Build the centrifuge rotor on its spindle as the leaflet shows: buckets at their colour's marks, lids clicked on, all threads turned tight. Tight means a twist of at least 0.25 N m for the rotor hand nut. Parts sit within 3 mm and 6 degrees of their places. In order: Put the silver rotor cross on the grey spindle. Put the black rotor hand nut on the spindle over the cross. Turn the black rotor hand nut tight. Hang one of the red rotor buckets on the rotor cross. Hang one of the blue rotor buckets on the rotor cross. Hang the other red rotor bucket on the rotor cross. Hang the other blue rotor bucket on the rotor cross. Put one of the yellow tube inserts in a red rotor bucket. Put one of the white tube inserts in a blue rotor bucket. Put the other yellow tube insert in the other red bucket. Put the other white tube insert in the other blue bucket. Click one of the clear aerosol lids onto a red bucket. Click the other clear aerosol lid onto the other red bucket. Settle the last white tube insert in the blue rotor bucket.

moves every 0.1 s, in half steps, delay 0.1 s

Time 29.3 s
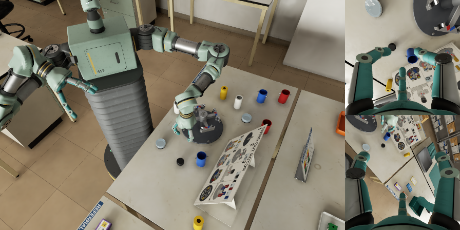C550 R415655409573563474491471405142t500418647i571541647m429541647e327662396 L508736419500600500557500582057t500537647i532482647m469482647e546664476

L466610442498440500500
L482626474498448500500
L494620495498462500500
L500602504498474500500
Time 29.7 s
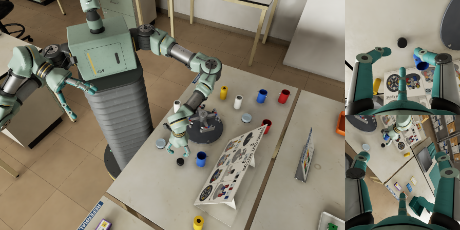C550 R415655409573563474491471405142t500418647i571541647m429541647e327662396 L500751406500600501524499597057t500537647i532482647m469482647e538672463

L502570504
L502544504
L500522502
hold
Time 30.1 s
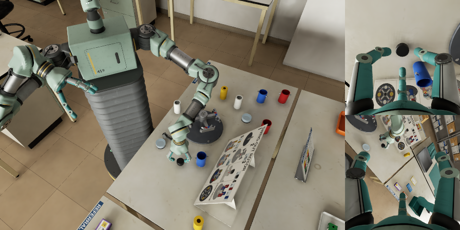C550 R415655409573563474491471405142t500418647i571541647m429541647e327662396 L501766406500600500512500599057t500537647i532482647m469482647e535681462

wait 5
L502496502
hold
hold
L502498502
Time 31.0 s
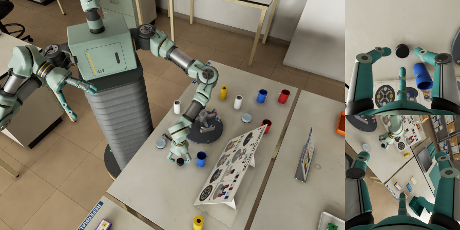C550 R415655409573563474491471405142t500418647i571541647m429541647e327662396 L501767406500600500512500599057t500537647i532482647m469482647e535682462

hold
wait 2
L498504502
L498512502
L498526502
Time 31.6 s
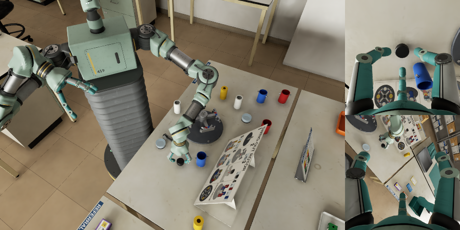C550 R415655409573563474491471405142t500418647i571541647m429541647e327662396 L501768406500600500512500599057t500537647i532482647m469482647e535682462

L500536502
L500540502
L500538502
L500530502
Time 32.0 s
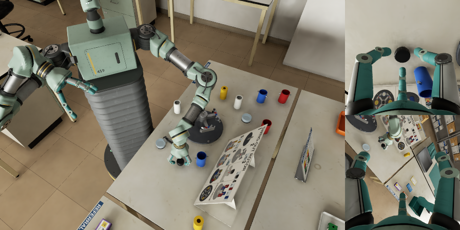C550 R415655409573563474491471405142t500418647i571541647m429541647e327662396 L501775406500600500512500599057t500537647i532482647m469482647e533686462

L500520502
hold
hold
hold
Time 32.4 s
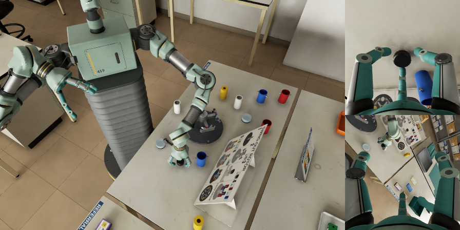C550 R415655409573563474491471405142t500418647i571541647m429541647e327662396 L501777406500600500512500599057t500537647i532482647m469482647e532688462

Lt500496500i496502500m504502500
Lt500488500i489506500m510506500
Lt500488500m510506500
Lt500489500i490506500m510506500
Lt500491497i488507495m512507495
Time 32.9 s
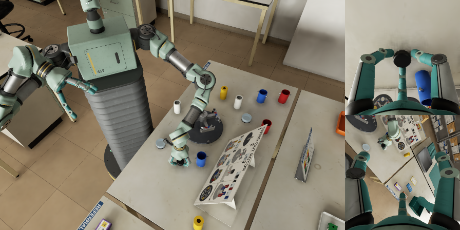C550 R415655409573563474491471405142t500418647i571541647m429541647e327662396 L501778406500600500512500599037t500526647i523487647m476487647e532688462

Lt500480490i473515484m527515484
Lt500469481i462522469m538522470
Lt500471483i464520473m536520473
Li464520473m536520473
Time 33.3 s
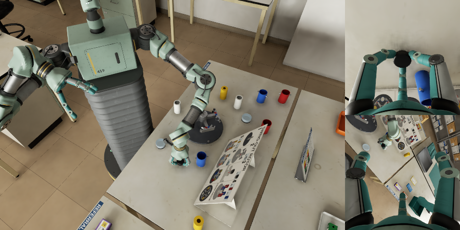C550 R415655409573563474491471405142t500418647i571541647m429541647e327662396 L501778406500600500512500599032t500523646i521488646m478488646e532688462

Lt500471483i462521471m538521471
Lt500470482i462522469m539522469
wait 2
L500482502
L500462502500498500500
L500426502500486500500
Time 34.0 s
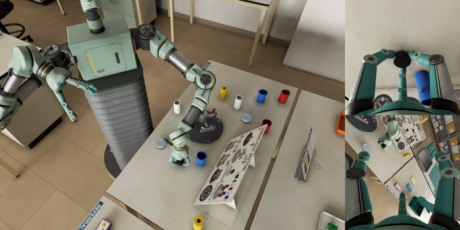C550 R415655409573563474491471405142t500418647i571541647m429541647e327662396 L501777406500600500512500599032t500523645i521488646m478488646e532688462

L498396504500474500500
L500370504500458500500
L501360508500446500500
L512364525500436500500
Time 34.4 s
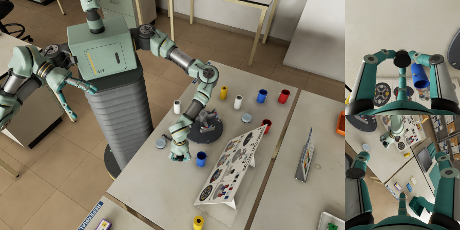C550 R415655409573563474491471405142t500418647i571541647m429541647e327662396 L501763406500600500500500600032t500523645i521488646m478488646e536679463

L525376549500428500500
L542406579500420500500
L554436602502416500500
L561466619502414500500
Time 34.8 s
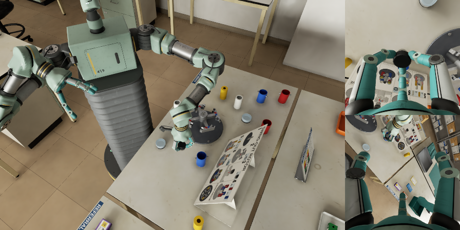C550 R415655409573563474491471405142t500418647i571541647m429541647e327662396 L504742412500600499462501592032t500523645i521488646m478488646e543664469

L564484625502414500500
L566494625500414500500
L566496625500416500500
L566498627500420500500
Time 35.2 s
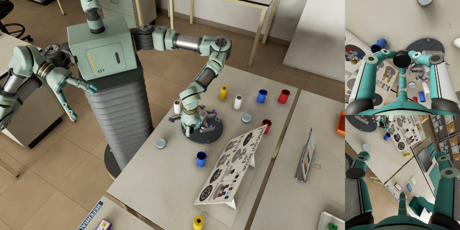C550 R416655409573563474491471405142t500418647i571541647m429541647e327662396 L515738432500600500423500563032t500523645i521488646m478488646e552660489

L566496627500424500500
L564498625502432500500i461521469m540521468
L561498619502442500500
L550502599502458500500
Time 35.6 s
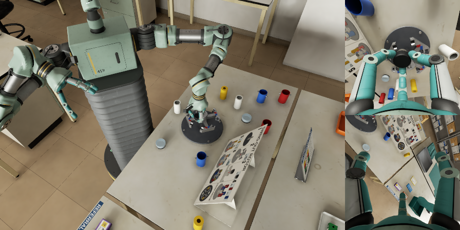C550 R416655409573563474491471405142t500418647i571541647m429541647e327662396 L528739455500600500402500520032t500523645i521488646m478488646e555661520

L537506576500470500500
L522512546
L508514523
L501510508
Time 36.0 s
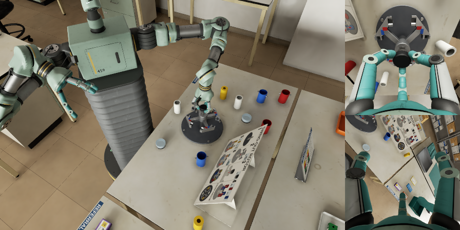C550 R416654409573563474491471405142t500418647i571541647m429541647e327663396 L534740466500600500400500503032t500523645i521488646m478487646e554662531

hold
hold
hold
hold
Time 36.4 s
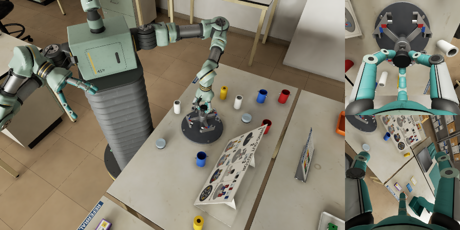C550 R416655409573563474491471405142t500418647i571541647m429541647e327663396 L535742467500600500400500503032t500523645i521488646m479487646e554662532

hold
L496496500
hold
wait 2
L496496502
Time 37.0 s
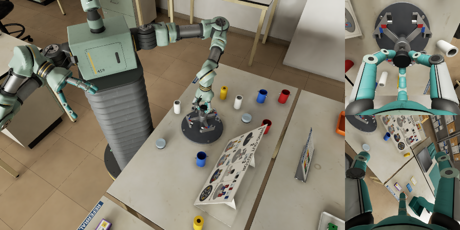C550 R416655409573563474491471405142t500418647i571541647m429541647e327662396 L535742467500600500400500503032t500523645i521488646m479487646e554662532

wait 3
L498500502
L498504504
L498508504
L498508502
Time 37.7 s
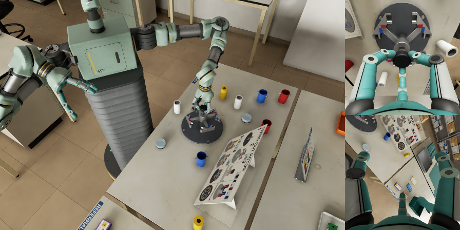C550 R416655409573563474491471405142t500418647i571541647m429541647e327662396 L535742467500600500400500503032t500523645i521488646m479487646e554662532

L498508502t500471483i460521468
L498508502
L498508502
L498508502
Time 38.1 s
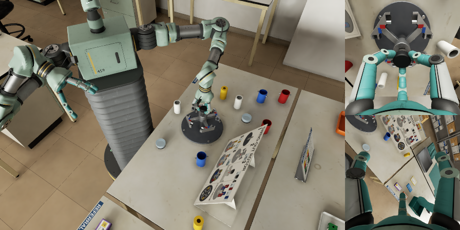C550 R416655409573563474491471405142t500418647i571541647m429541647e327662396 L535744467500600500400500503032t500523645i521487646m478487646e554662531

L498508502
L498508504
L498508504
L498494502
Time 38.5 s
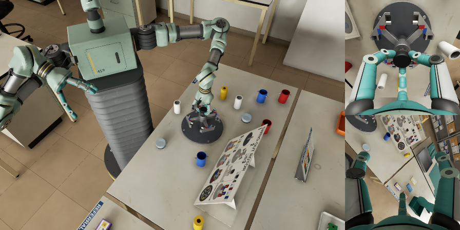C550 R416655409573563474491471405142t500418647i571541647m429541647e327662396 L535746467500600500400500503032t500523645i521488646m479488646e554663531

L498494504
hold
hold
hold
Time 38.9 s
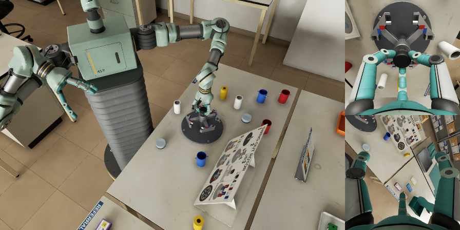C550 R416655409573563474491471405142t500418647i571541647m429541647e327662396 L535746467500600500400500503032t500523645i521488646m479488646e554663531

hold
L498496504500504500500
L498498504500522500500
L498500504500544500500m540521467
L498502504500574500500
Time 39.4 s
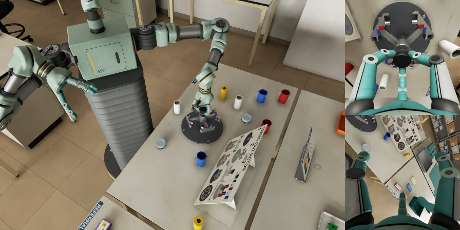C550 R416655409573563474491471405142t500418647i571541647m429541647e327662396 L535746467500600500400500509032t500523645i521487646m479488646e554663531

L498504504500594500500
L498504504500608500500m541521467
L498502504500614500500i459521467
L500500504500616500500
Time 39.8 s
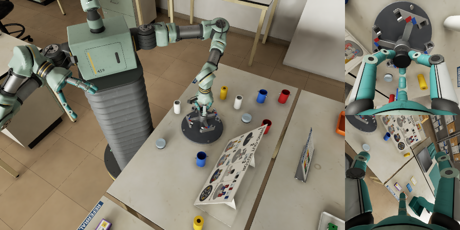C550 R415655409573563474491471405142t500418647i571541647m429541647e327662396 L535746467500600499418501557032t500523645i521487646m479487646e554663531

L500500504500616500500
L500500504500616500500
L498500504500618500500
L498500504502618500500
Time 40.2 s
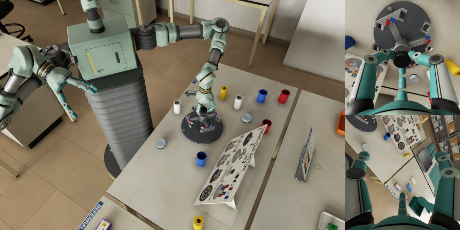C550 R416655409573563474491471405142t500418647i571541647m429541647e327663396 L535746467500600499470501595032t500523645i521487646m478487646e554663531

L498500502502616500500
L498500502500616500500
L498498502500616500500
L498498502500618500500
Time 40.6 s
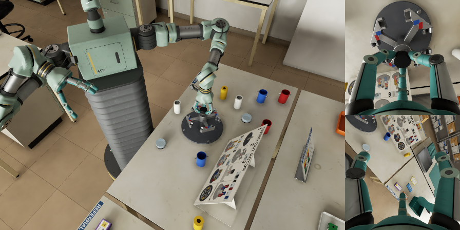C550 R416655409573563474491471405142t500418647i571541647m429541647e327662396 L535746467500600499535501594032t500523645i521487646m478488646e554664531

L498498502500618498500
L496498502500616498500
L496498502500616498500
L496498502500616500500
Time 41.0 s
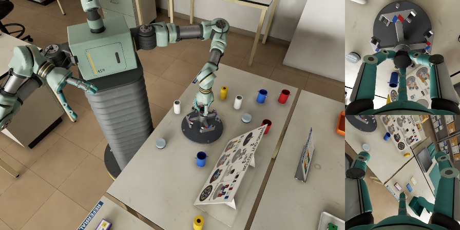C550 R416655409573563474491471405142t500418647i571541647m429541647e327662396 L535746467500600500585500552032t500523645i521487646m478488646e554664531

L496498502500616500500
L496498502500614500500t500470482m542520466
L496496502500614500500
L496498502500616500500
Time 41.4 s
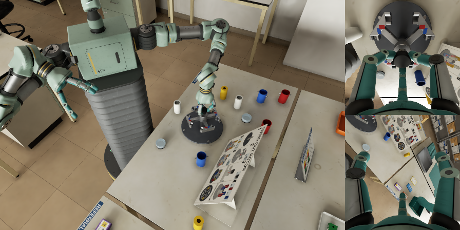C550 R416655409573563474491471405142t500418647i571541647m429541647e327662396 L535746467500600500599500489032t500523645i521487646m478488646e554664531

L496498504500616498500
L494498503500616498500
L494498503500616500500
L494498503500616500500
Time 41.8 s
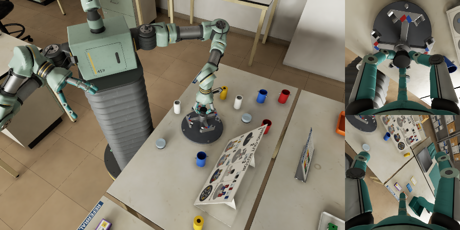C550 R416655409573563474491471405142t500418647i571541647m429541647e327662396 L535746467500600500566500425032t500523645i521487646m478488646e554664531

L496498504500616500500
L496498504500616500500
L496498504500616500500
L495498506500614500500
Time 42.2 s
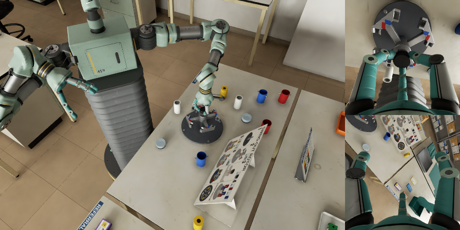C550 R416655409573563474491471405142t500418647i571541647m429541647e327662396 L535746467500600500514500401032t500523645i521487646m478488646e554665531

L495498506500608500500
L495498506500594500500
L495498506500562500500
hold
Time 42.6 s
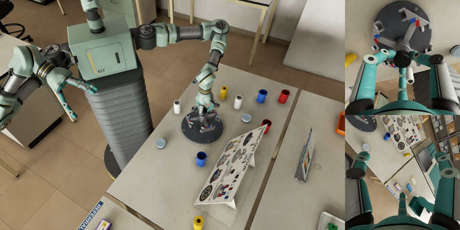C550 R416655409573563474491471405142t500418647i571541647m429541647e327662396 L535746467500600500457500410032t500523645i521488646m479488646e554665531

hold
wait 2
L498496502500500500500
hold
hold
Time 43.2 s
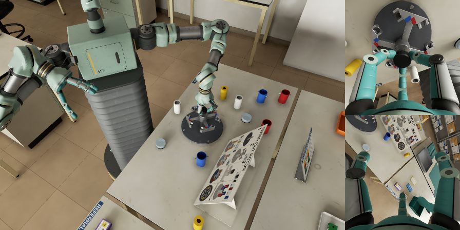C550 R416655409573563474491471405142t500418647i571541647m429541647e327662396 L535746467500600500449500414032t500523645i521488646m479488646e554665531

hold
hold
L498496502500500500500
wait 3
Lt500481491i472514483m529514483
Lt500497499i494503498m506503498
Lt500501500i501500500m499500500
L498498502t500502500i501499500m498499500
Lt500503500i502498500m498498500
Lt500506500i505497500m495497500
Lt500509500i507496500m494496500
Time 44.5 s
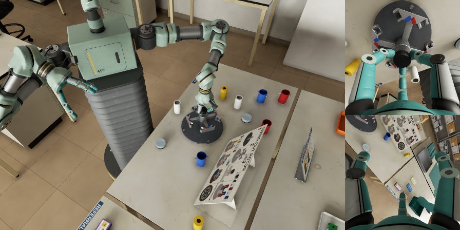C550 R416655409573563474491471405142t500418647i571541647m429541647e327662396 L535746467500600500449500414039t500526646i524486647m476486646e554665531

Lt500506500i505497500
Lt500503501
Lt500501501
L498496502500484500500
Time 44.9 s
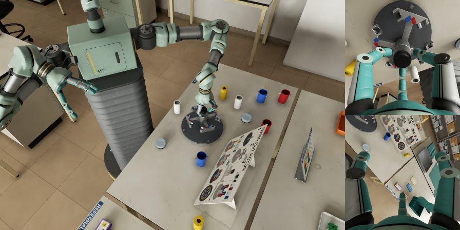C550 R416655409573563474491471405142t500418647i571541647m429541647e327662396 L535746467500600500449500414053t500534646i530483647m470482646e554665531

L498496504500448500500
L497496506500410500500
L497496506500378500500
L497498506500362500500
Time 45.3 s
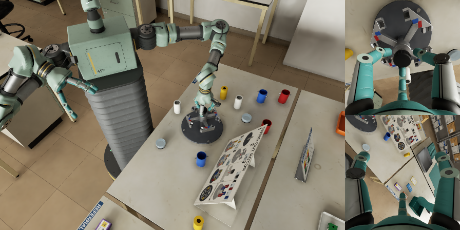C550 R416655409573563474491471405142t500418647i571541647m429541647e327662396 L535746467500600500478500402054t500535647i530483647m470482646e554665531

L498498504500352500500
L498498502500350500500
L498496500500348498500
L498496502500348498500
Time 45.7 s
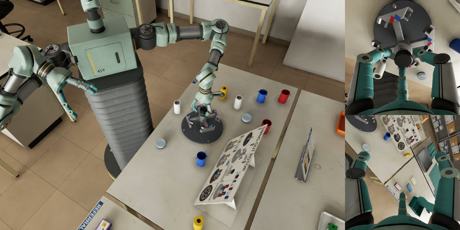C550 R416655409573563474491471405142t500418647i571541647m429541647e327662396 L535746467500600500557500418054t500535647i530482647m470482646e554665532

L498498502500348500500
L498498502500348500500
L498498502500348500500
L498496502500348500500
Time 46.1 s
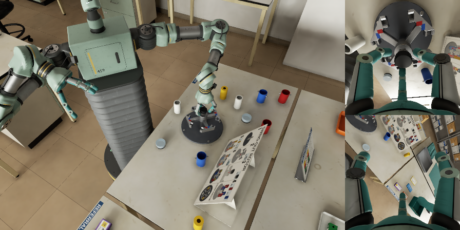C550 R416655409573563474491471405142t500418647i571541647m429541647e327662396 L535746467500600500600500491054t500535647i530482647m470482646e554665532

L498496502500348500500
L498496502500348500500
L498498502500348500500
L498498502500348500500
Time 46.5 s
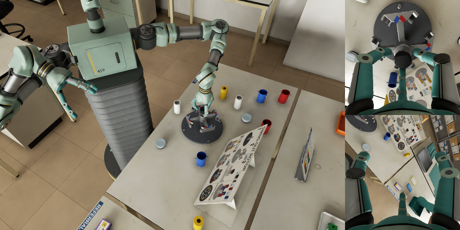C550 R416655409573563474491471405142t500418647i571541647m429541647e327662396 L535746467500600500571500570054t500535647i530482647m470482646e554665532

L498498500500346500500e503496490
L498496500500346500500
L498496500500348500500
L498498502500352500500t500493500i494503500m505503500
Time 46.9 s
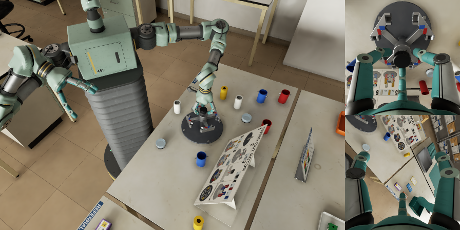C550 R416654409573563474491471405142t500418647i571541647m429541647e327662396 L535746467500600500492500600054t500535647i530482647m470482646e554665531

L498498502500360500500t500496500i497502500m502502500
L498496502500378500500t500493498i491505498m509505498
L498496502500404500500t500495500i496503500m504502500
L498496502500438500500i496502500
